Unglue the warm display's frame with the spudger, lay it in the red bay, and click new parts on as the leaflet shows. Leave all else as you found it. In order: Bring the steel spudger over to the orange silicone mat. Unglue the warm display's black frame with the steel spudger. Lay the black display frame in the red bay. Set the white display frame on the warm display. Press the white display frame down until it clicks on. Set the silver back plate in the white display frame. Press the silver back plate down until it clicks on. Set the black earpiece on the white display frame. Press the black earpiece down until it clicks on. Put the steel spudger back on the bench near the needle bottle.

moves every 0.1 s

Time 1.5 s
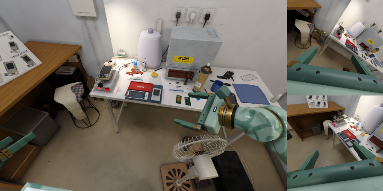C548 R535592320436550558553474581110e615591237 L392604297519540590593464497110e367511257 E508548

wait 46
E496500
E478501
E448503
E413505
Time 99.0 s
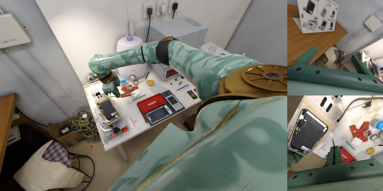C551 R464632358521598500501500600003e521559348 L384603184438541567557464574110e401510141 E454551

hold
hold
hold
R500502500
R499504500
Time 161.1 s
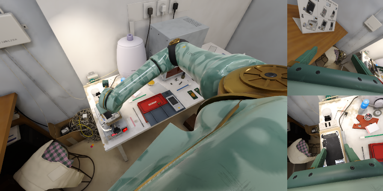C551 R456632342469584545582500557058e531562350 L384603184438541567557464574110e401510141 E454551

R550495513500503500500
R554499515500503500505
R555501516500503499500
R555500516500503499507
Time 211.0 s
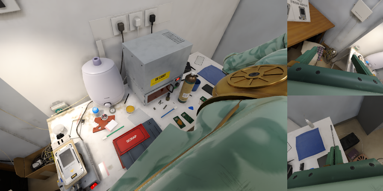C551 R631627379558577526541500409003e603528317 L384602184438541567557465574110e400510137 E454551

B519454490
B515463492
B512473494
B507484497
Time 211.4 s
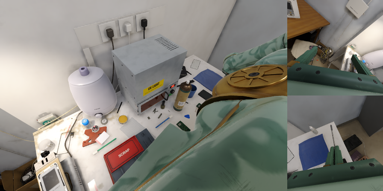C551 R630627379558577526541500409003e604528318 L384602184438541567557465574110e400510139 E454551

hold
hold
hold
hold
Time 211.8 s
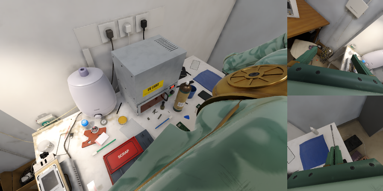C551 R631626380558577526541500409003e605528320 L384603184438540567557464574110e401510141 E454551

hold
hold
hold
hold
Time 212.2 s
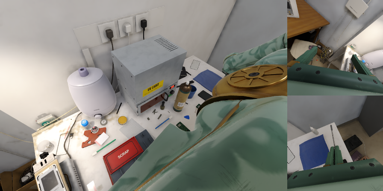C551 R631626379558577526541500409003e605528320 L384603184438540567557464574110e401510141 E454551

hold
hold
hold
hold
hold
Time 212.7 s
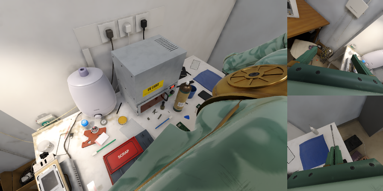C551 R631626379558577526541500409003e605528320 L384603184438540567557464574110e401510141 E454551

R503508503
R507518506
R512531510500501500500
R516539512500502500500
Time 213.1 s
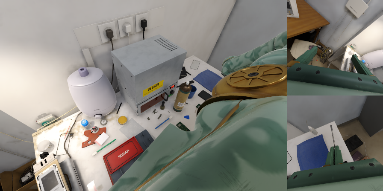C551 R634634382558577525540500408003e602533325 L384603184438540567557464574110e401510141 E454551

R516542512
R514540511500501500500
R511536509
R508532507
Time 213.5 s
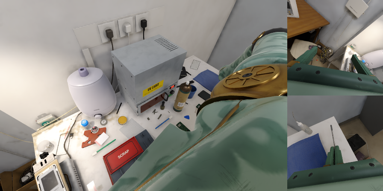C551 R639650387559577524538500408003e590548335 L384603184438541567557464574110e401510141 E454551

R506527505
R504521503
R502512501
hold
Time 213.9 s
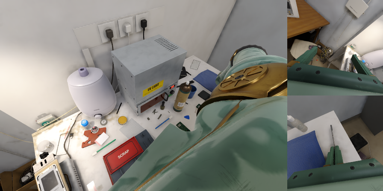C551 R641659388559577525538500408003e584560337 L384603184438541567557465574110e401510141 E454551

R500500500
hold
hold
hold
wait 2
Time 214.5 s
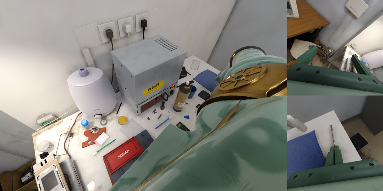C551 R641660388559577525538500408003e584561337 L384603184438540567557465574110e401510141 E454551

hold
R500501500
R501503499500500499500
R501504499
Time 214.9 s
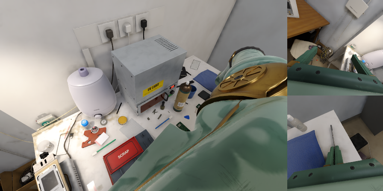C551 R641660388559577525538500408003e583562337 L384603184438540567557464574110e401510141 E454551

R501503500
R500503500
R500503500
R500503500
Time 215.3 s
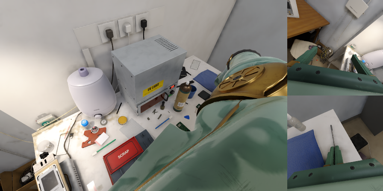C551 R641662388559577525538500408003e583564336 L384603184438541567557464574110e401510141 E454551

R500500500
hold
hold
hold
